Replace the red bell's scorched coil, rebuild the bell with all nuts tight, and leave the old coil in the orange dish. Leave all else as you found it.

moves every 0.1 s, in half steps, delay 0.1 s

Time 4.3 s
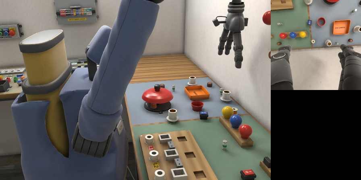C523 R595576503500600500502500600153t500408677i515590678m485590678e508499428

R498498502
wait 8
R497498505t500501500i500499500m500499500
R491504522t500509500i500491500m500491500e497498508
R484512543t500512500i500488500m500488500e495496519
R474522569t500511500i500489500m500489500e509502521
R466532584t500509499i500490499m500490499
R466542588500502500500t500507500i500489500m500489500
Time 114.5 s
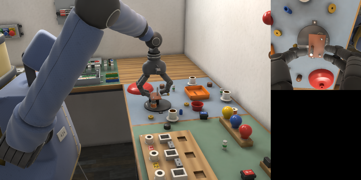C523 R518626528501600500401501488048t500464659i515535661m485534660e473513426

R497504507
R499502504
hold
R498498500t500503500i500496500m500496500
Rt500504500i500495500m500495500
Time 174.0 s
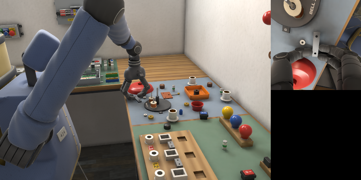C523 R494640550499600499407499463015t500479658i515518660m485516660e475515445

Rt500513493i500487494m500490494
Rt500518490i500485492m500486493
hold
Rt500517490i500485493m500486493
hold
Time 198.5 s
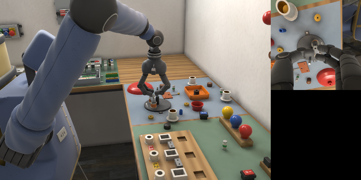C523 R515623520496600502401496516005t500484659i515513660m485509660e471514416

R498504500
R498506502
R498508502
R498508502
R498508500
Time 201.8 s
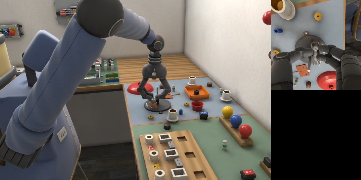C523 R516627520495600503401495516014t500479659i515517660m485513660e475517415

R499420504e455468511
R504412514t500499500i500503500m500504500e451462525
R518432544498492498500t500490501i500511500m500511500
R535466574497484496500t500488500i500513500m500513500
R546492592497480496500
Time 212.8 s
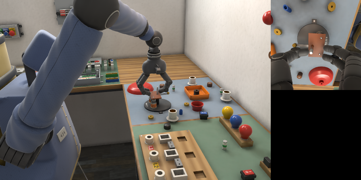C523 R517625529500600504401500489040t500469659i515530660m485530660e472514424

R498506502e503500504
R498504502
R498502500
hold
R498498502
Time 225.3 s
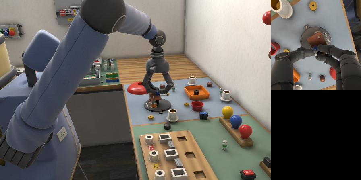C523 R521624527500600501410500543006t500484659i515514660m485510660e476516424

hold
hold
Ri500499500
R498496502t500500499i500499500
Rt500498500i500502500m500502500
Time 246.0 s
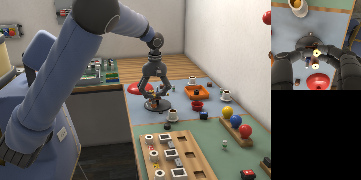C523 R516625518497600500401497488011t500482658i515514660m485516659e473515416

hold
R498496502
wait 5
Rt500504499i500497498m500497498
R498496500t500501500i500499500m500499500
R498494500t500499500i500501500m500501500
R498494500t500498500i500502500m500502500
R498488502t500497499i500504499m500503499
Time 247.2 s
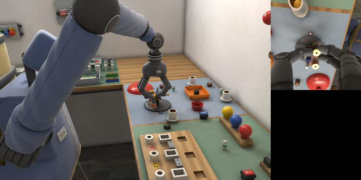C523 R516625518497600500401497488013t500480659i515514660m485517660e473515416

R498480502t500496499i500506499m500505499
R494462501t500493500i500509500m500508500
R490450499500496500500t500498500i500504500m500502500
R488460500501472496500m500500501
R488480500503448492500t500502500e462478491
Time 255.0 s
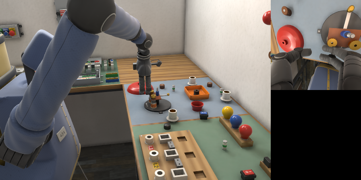C523 R504624543497597524509525403025t500476658i515526661m485522660e471514416

R494494418i500495498
R503494394i500499500e472508403
R508496390i500503501e466508402
R511498397i500505501e467512414
R521500434i500505501
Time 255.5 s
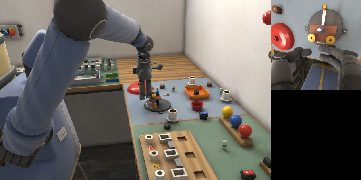C523 R504623523497596526511526404020t500477658i515517659m485522660e465515397

R526502482
R514502542
R494500584
R485500603e529488587
R486500609i500490499
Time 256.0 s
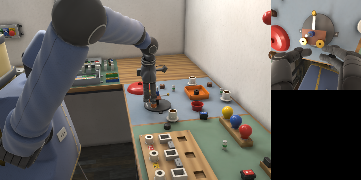C523 R508624522497597525511525404027t500477658i515531661m485522660e467516397

R494504612i500485497
R493502592i500489497
R490496532i500490498
R489492467i500490497e486500460
R496494418e474502419
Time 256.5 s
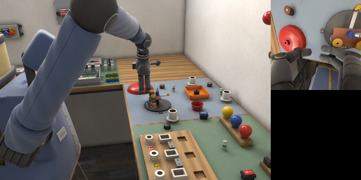C523 R504624544498597525509525404022t500476658i515520660m485522660e472514415

R503496396i500499500
R508496390i500504501
R509498398i500505502
R505498437e478506449
hold
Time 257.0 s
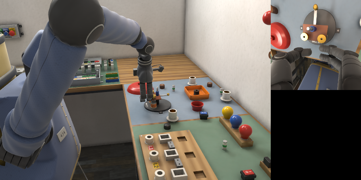C523 R505624518497596526511527404021t500477658i515519659m485522660e464517391

R498498502
Ri500501500
hold
hold
R500496502
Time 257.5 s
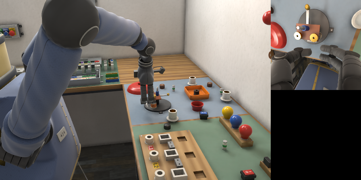C523 R505624515497597526511526404023t500477658i515522660m485522660e463516390

hold
R498498500
hold
hold
hold
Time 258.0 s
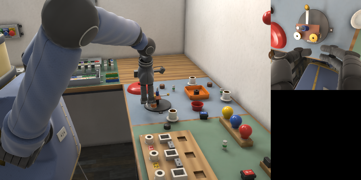C523 R505624515497597526511526404023t500476658i515522660m485522660e463516390

R514500500
R525502504
R514502542
R494500584e528492571
R483500606e529490587
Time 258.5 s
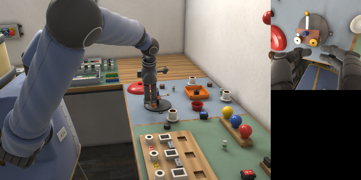C523 R509624517497597526511526404023t500477658i515522660m485522660e465517393

R484498609i500490499e529494587
R494506612i500482497
R493502592i500488497
R490496532i500489497
R489492469i500490497
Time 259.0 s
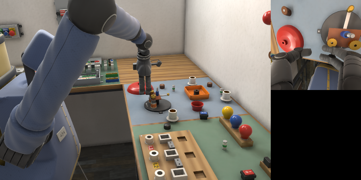C523 R504624543497597524509524403025t500476658i515526661m485522660e472514415

R496494416i500495498e478504418
R503496393i500499500e470506403
R508496390i500504501e468510402
R512498399i500505502e469512414
R521500434
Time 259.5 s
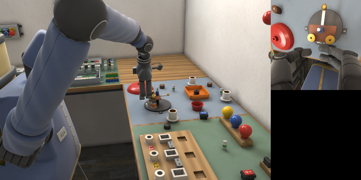C523 R505624523497596526511526404020t500477658i515517659m485522660e466515396

R525502480i500503501
R514502540
R494500586
R485500605e529490589
R486500609i500490499
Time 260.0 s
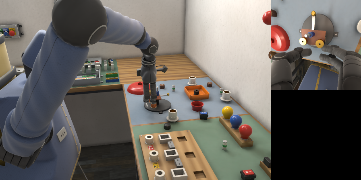C523 R508624522497597525511525404027t500477658i515531661m485522660e467516397

R496504610i500486497
R493500592i500489497
R491496534
R489494469i500490497e488500459
R496494416e476502419
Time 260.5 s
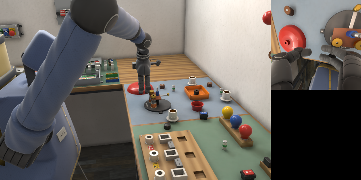C523 R504624543498597525509525404023t500476658i515521660m485522660e472515415

R503494393i500499500e473508401
R508496390i500503501e472512401
R511498397i500504501e469512414
R521500434i500504501
R526502482i500503501
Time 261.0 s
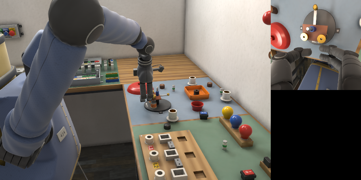C523 R505624518497596526511527404021t500477658i515519659m485522660e464516392

R514502542
R494502586
R485500603e529490587
R486498609i500490499e525492589
R494504614i500483497e533500588
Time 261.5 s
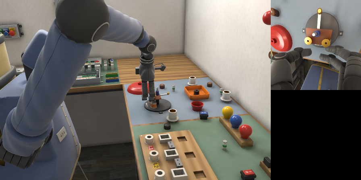C523 R506623526497597525510525404030t500477658i515536662m485522660e468515401

R493502592i500488497e526502571
R490496532i500489498
R489494467i500490498
R496494416i500495499
R503494394i500499500e474508403
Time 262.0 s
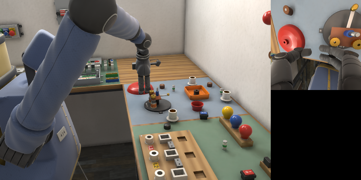C523 R503624540498597525510525404021t500477658i515517659m485522660e471514412

R508496390i500504501e466508404
R511498397i500505501
R521500434i500505501
R526502482
R514502542
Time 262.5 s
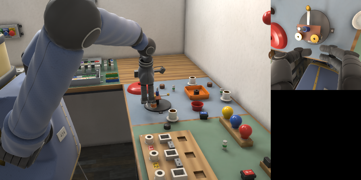C523 R507624515497596527511527404022t500477658i515520660m485522660e464517389

R494500586e527490575
R485498603e527488589
R484498611e529494589
R494506612i500483497e535502588
R493502592i500488497
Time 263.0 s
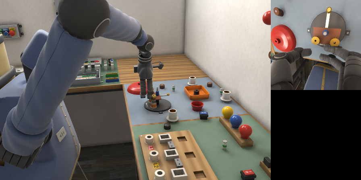C523 R505624533498597525509525404027t500477658i515529662m485522660e469515407

R490496532
R489494467i500490497
R496494416
R503494394i500501500e472508403
R508496390i500504501e466508404
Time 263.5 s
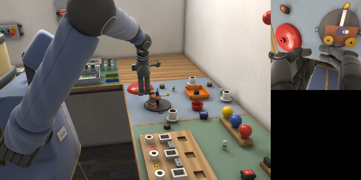C523 R503624535497597525511526404021t500476658i515517659m485522660e470515407

R511498397e467510414
R521500434i500504501
R526502482
R514502542
R494500586
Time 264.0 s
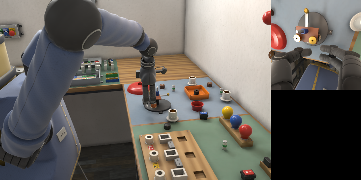C523 R508624515497596526511527404023t500477658i515521660m485522660e465518390

R485498603e529490587
R484500609i500490500e525492589
R494506614i500482497e531500590
R493502592i500487497
R490496532i500489498
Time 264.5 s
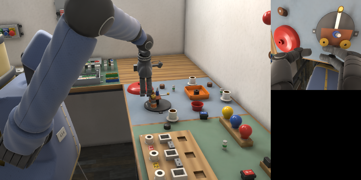C523 R505624538497597524510524404026t500476658i515527661m485522660e471515412

R489494467i500490498
R496494416i500496499
R503494394i500501500e474508403
R508496390i500504501e468508404
R509496398i500505501e467510414
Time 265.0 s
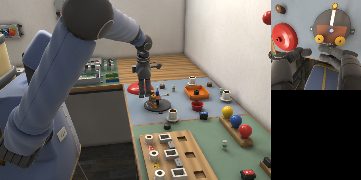C523 R504624529497597526511526404020t500477658i515516659m485522660e469516401

R505498437e478508449
hold
R499498504
Ri500501500
R502498500
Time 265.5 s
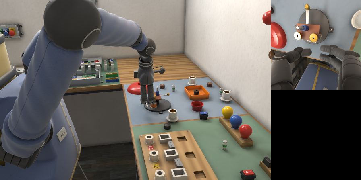C523 R505624515497597526511526404022t500477658i515521660m485522660e464517389

R514500498
R523502505
R512502543
R496500583
R485500605e531490586
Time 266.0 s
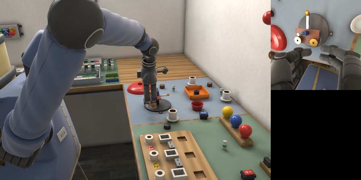C523 R509624518497597526511526404023t500477658i515522660m485522660e466517393

R484500609e527490589
R492506614i500481498e533500588
R495502592i500486497
R490496532i500488498
R489494467i500489497
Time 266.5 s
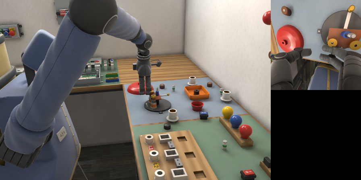C523 R504625543497597524509524403025t500476658i515526661m485522660e472515415

R494494416i500497499
R503496393i500501500e472508401
R510496387i500505501e466508402
R511498397i500505501e467510414
R521500434
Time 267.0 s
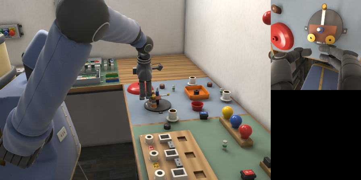C523 R505624523497596526511526404021t500477658i515517659m485522660e467516396

R526502482
R514502542
R494502586
R483498606e529490589
R484498611e527492591
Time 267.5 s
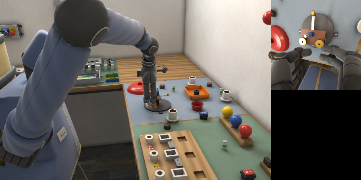C523 R508624522497597525511525404027t500477658i515530660m485522660e468517397

R494504612i500486498e531500590
R493502590i500490498
R490496530
R489494467i500491498
R496494416
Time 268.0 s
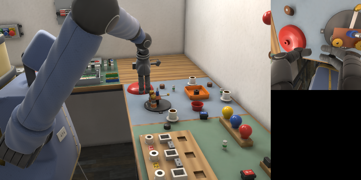C523 R504625543498597525510525404022t500476658i515520660m485522660e472515415

R503496394i500501500e472506403
R508496390i500503501e466508404
R512496399i500504501e467510414
R521500434
R526502482
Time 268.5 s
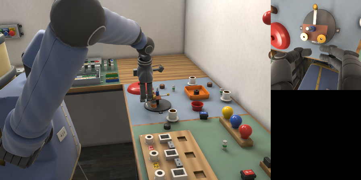C523 R505624518497596526511527404022t500477658i515520660m485522660e465517391

R514502542i500501500
R494500586
R485498603e529488587
R484500609e527492591
R494506614i500483497e533500590
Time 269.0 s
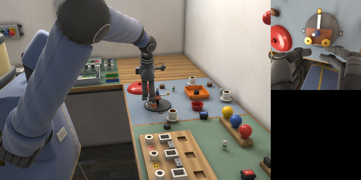C523 R506623526497597525510525404030t500477658i515536662m485522660e469516401

R493504594i500487497
R490496532i500489498
R489494465i500490498
R494492416i500497499
R503494394i500502501e472508403
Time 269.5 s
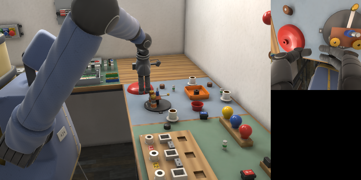C523 R503624540497597525510525404020t500476658i515517659m485522660e472515412

R510496389i500505501e466508402
R511498397e467512412
R521500434i500504501
R526502482
R514502542
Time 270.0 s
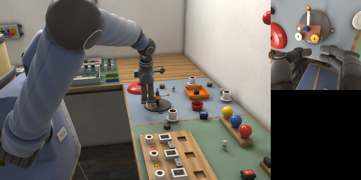C523 R506624515497596527511527404022t500477658i515521660m485522660e465518389

R494500586
R485498603e529488587
R486500609i500490500e527490589
R494506612i500484497e533500590
R493504592i500487497e526504571
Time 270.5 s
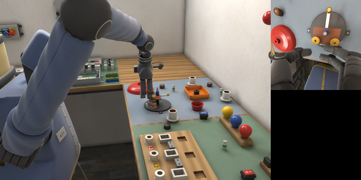C523 R505624533498597525509525404027t500477658i515530662m485522660e470515406

R490498532
R489494467i500490497
R494492416
R503494394i500501500e473508401
R510496389i500504501e468508402
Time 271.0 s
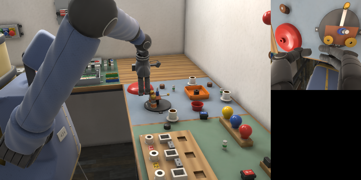C523 R503624535497597525511526404020t500477658i515516659m485522660e471516407

R511498397i500505502e467512414
R521500434
R526502482i500503501
R514502542
R494500586i500501500
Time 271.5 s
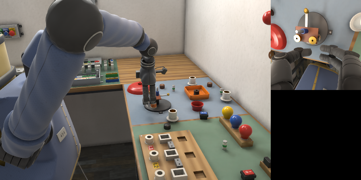C523 R508624515497596526511527404022t500477658i515521660m485522660e466518389

R483498604e529488589
R484500609i500490500e527490591
R494506614i500483497e533500590
R493504594i500488497e526504571
R490498532
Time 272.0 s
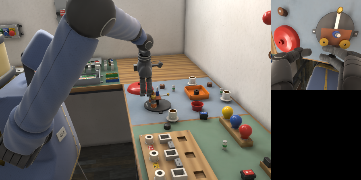C523 R505624538497597524510524403026t500476658i515527661m485522660e472515411

R489494467i500491498
R494492416i500498499
R503494394i500501500e473508401
R510496389i500504501e468510402
R510498400e469512412
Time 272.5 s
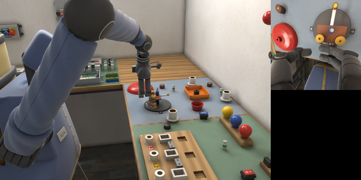C523 R504624529497597526511526404021t500477658i515518659m485522660e469516401

R505498437
R501498478
hold
Ri500501500
R500498502
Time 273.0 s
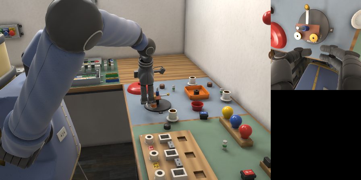C523 R506624515497597526511526404022t500477658i515521660m485522660e465518389

R512500498
R523502505
R514502542
R494500584e528492571
R483498604e527488587
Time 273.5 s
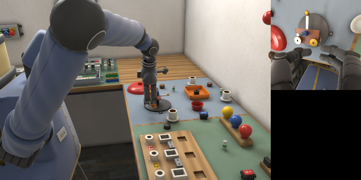C523 R509624518497597526511526404023t500477658i515522660m485522660e467518392

R482500610i500490500e529494587
R493506616i500480498
R493504594i500486497
R490496530i500489498
R489494465i500490497
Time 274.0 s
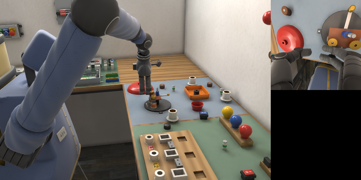C523 R504625543497597524509524403025t500476658i515526661m485522660e473516415

R494492416i500498499e478504416
R503494394i500502501e470506403
R508496390i500504501e470510401
R511500397i500504501e471514411
R521500434
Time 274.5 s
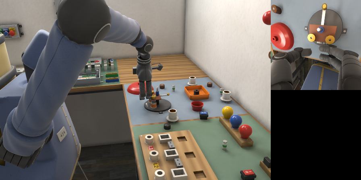C523 R505624523497596526511526404021t500477658i515518659m485522660e468517395

R526502482
R514502542
R494500586
R483498604e527488589
R484500611e527492591
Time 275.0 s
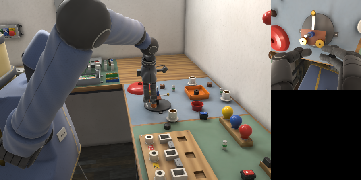C523 R508624522497597525511525404027t500477658i515531660m485522660e469518396

R491508619i500478497e536500592
R494506596i500483496
R490498532
R489492467i500486497
R494492418i500493499
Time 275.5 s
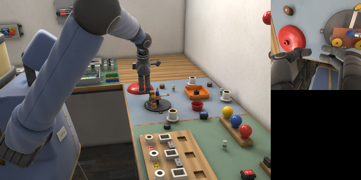C523 R504625543498597524509524403023t500476658i515521660m485522660e473516415

R503494396i500499500e472508403
R508498390i500505501e466510404
R511498397i500507502e467512412
R521500434
R526502482
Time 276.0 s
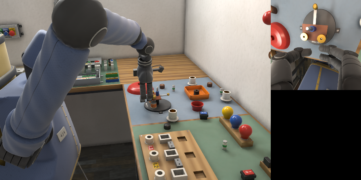C523 R505624518497596526511527404021t500477658i515519659m485522660e466518391

R514502542
R494500586
R485498603e529488589
R482502610i500489499e527492591
R485510619i500474497
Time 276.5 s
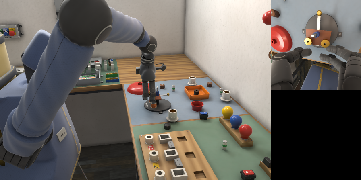C523 R507623526497597525510525404034t500477658i515544662m485522660e469516400

R491514608i500469495
R489500536i500483497
R489492465i500486496
R496490416i500491497e479504414
R503494396i500499499e472506403
